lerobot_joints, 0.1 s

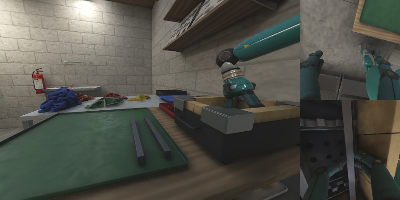R joints 82 101 -79 100 -70 91 28, 337 -475 73, -39 5 -92, -90 21 39, 10, tips 0 -13 145, 12 14 147, -12 14 146. L joints 112 114 -60 125 -56 107 -46, 301 364 303, 0 0 -100, 0 -100 0, 126, tips 0 75 145, 12 -74 147, -12 -74 147. Torso joints 437. Base. Head -26 12. Camera 187 -40 209, 88 -43 -20, -43 -90 0
{"right_j1.pos": 81.9, "right_j2.pos": 101.4, "right_j3.pos": -79.3, "right_j4.pos": 100.5, "right_j5.pos": -70.0, "right_j6.pos": 91.1, "right_j7.pos": 28.3, "right_grip.pos": 8, "right_thumb_x.pos": 0.0, "right_thumb_y.pos": -13.3, "right_thumb_z.pos": 144.7, "right_index_x.pos": 11.5, "right_index_y.pos": 13.9, "right_index_z.pos": 146.8, "right_middle_x.pos": -11.5, "right_middle_y.pos": 14.1, "right_middle_z.pos": 145.9, "left_j1.pos": 112.1, "left_j2.pos": 113.7, "left_j3.pos": -59.6, "left_j4.pos": 124.6, "left_j5.pos": -55.6, "left_j6.pos": 107.3, "left_j7.pos": -45.9, "left_grip.pos": 100, "left_thumb_x.pos": 0.0, "left_thumb_y.pos": 75.1, "left_thumb_z.pos": 145.4, "left_index_x.pos": 11.5, "left_index_y.pos": -74.1, "left_index_z.pos": 146.5, "left_middle_x.pos": -11.5, "left_middle_y.pos": -74.1, "left_middle_z.pos": 146.5, "t1.pos": 437.3, "forward.pos": 0.0, "left.pos": 0.0, "turn_left.pos": 0.0, "pan.pos": -25.7, "tilt.pos": 11.5}

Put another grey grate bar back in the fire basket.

{"right_j1.pos": 87.2, "right_j2.pos": 101.2, "right_j3.pos": -85.8, "right_j4.pos": 100.4, "right_j5.pos": -69.8, "right_j6.pos": 89.8, "right_j7.pos": 28.0, "right_grip.pos": 0, "right_thumb_x.pos": 0.0, "right_thumb_y.pos": 17.7, "right_thumb_z.pos": 125.7, "right_index_x.pos": 11.5, "right_index_y.pos": -15.0, "right_index_z.pos": 131.7, "right_middle_x.pos": -11.5, "right_middle_y.pos": -11.3, "right_middle_z.pos": 133.4, "left_j1.pos": 112.0, "left_j2.pos": 113.7, "left_j3.pos": -59.7, "left_j4.pos": 124.6, "left_j5.pos": -55.7, "left_j6.pos": 107.2, "left_j7.pos": -46.0, "left_grip.pos": 100, "left_thumb_x.pos": 0.0, "left_thumb_y.pos": 75.2, "left_thumb_z.pos": 145.4, "left_index_x.pos": 11.5, "left_index_y.pos": -74.1, "left_index_z.pos": 146.5, "left_middle_x.pos": -11.5, "left_middle_y.pos": -74.1, "left_middle_z.pos": 146.5, "t1.pos": 437.6, "forward.pos": 0.0, "left.pos": 0.0, "turn_left.pos": 0.0, "pan.pos": -25.6, "tilt.pos": 11.5}
